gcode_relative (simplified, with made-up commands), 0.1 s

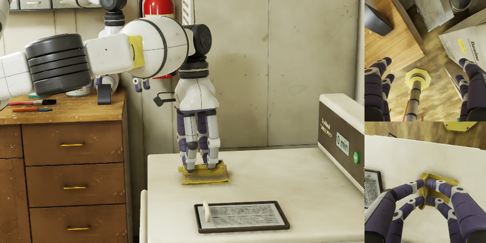R 774 -296 938, 3 -10 -99, -11 99 -11, 4, tips 29 -16 234, 29 14 233, -29 14 233, -29 -14 233. L 547 555 1007, 0 0 -100, 83 -55 0, 202, tips 29 117 235, 29 -117 234, -29 -117 234, -29 117 234. Camera 591 -1891 1471, 8 96 -25, 100 -9 -3

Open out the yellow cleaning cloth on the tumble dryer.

T1 G91 G1 X-22.6 Y-3.6 Z-0.5 A-0.1 B0.1 C-0.5 S0.0
T2 G91 G1 X-0.1 Y0.0 Z0.0
